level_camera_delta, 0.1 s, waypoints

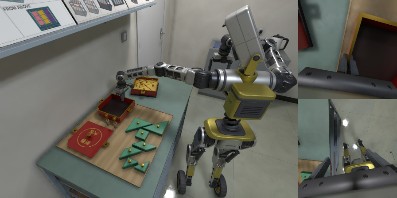R 488 511 972, 0 100 0, 100 0 -6, 110. L -190 774 972, 0 100 0, -41 0 -91, 6. Base. Camera 1664, 1 62 78, 100 -2 0

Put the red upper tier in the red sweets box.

R499500500 L500486500500501500494 B500500500
